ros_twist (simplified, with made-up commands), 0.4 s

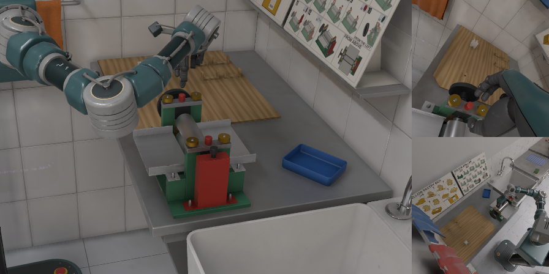R 451 -175 1096, -4 8 -100, 23 97 7, 38, tips 15 20 124, 24 73 126, 6 73 125, -10 40 66, -21 39 59. Base. Camera -12 -1479 1739, 33 79 -51, 93 -35 6

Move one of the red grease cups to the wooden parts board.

twist: {linear: {x: 0.008, y: 0.036, z: 0.000}, angular: {x: -0.15, y: -0.08, z: 0.36}}
gripper: {position: 0.039}
thumb: {thumb_x: 0.000, thumb_y: 0.000, thumb_z: 0.000}
index: {index_x: 0.000, index_y: 0.000, index_z: 0.000}
middle: {middle_x: 0.000, middle_y: 0.000, middle_z: 0.000}
ring: {ring_x: 0.000, ring_y: 0.000, ring_z: 0.000}
little: {little_x: 0.000, little_y: 0.000, little_z: 0.000}
cmd_vel: {linear: {x: 0.000, y: 0.000}, angular: {z: 0.000}}
